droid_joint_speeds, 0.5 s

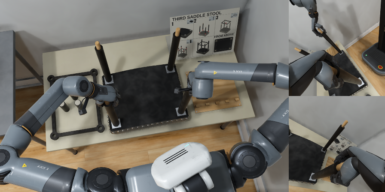R joints 100 80 -108 129 -118 65 -86, 442 -183 463, -12 1 -99, 95 -29 -12, 35, tips 17 21 123, 26 72 125, 6 72 125, -15 70 121. L joints 63 86 -79 109 -59 53 113, 441 186 462, -1 11 -99, -2 99 11, 34, tips 16 -21 124, 26 -70 125, 6 -72 125, -15 -72 121. Torso joints 690. Base. Camera 55 98 1550, 34 -6 -94, -19 -98 0

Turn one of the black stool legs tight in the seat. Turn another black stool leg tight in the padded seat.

[0.16, 0.07, -0.19, 0.01, 0.04, -0.24, -0.31, 0.83, 0.004, 0.033, -0.008, 0.000, -0.021, -0.005, 0.000, -0.008, -0.003, -0.001, -0.006, 0.001, 0.14, 0.09, -0.15, 0.09, -0.05, -0.16, 0.31, 0.84, 0.004, -0.044, -0.012, -0.001, 0.021, -0.007, 0.000, 0.009, -0.003, 0.003, 0.017, 0.000, -0.008, 0.000, 0.000, 0.000]
